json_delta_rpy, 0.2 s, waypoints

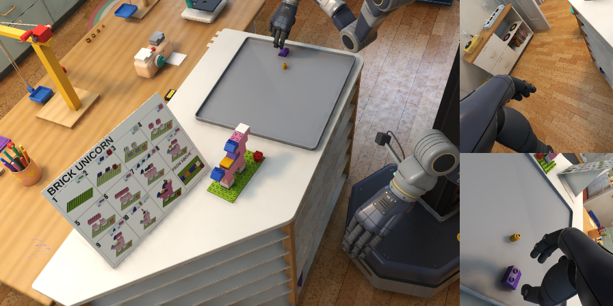R 186 -604 73, 11 -17 -98, 85 53 1, 42, tips 15 18 124, 23 76 125, 6 75 125, -10 40 66, -21 39 59. L 516 231 235, 0 0 -100, -100 0 0, 96, tips 15 12 123, 21 -106 124, 4 -106 125, -13 -107 122, -28 -104 102. Base. Camera 909 553 1139, -22 -59 -78, -86 49 -14

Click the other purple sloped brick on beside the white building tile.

{"right": {"position": {"x": -6.3, "y": -1.3, "z": -8.7}, "rotation": {"roll": -0.4, "pitch": 0.3, "yaw": 0.0}, "thumb": {"thumb_x": -0.1, "thumb_y": -0.2, "thumb_z": 0.0}, "index": {"index_x": 0.0, "index_y": 0.2, "index_z": 0.0}, "middle": {"middle_x": 0.0, "middle_y": 0.1, "middle_z": 0.0}, "ring": {"ring_x": -0.1, "ring_y": 0.3, "ring_z": 0.4}, "little": {"little_x": 0.2, "little_y": 0.0, "little_z": 0.1}}, "left": {"position": {"x": 0.0, "y": 0.1, "z": 0.0}, "rotation": {"roll": 0.0, "pitch": -0.1, "yaw": 0.0}}}
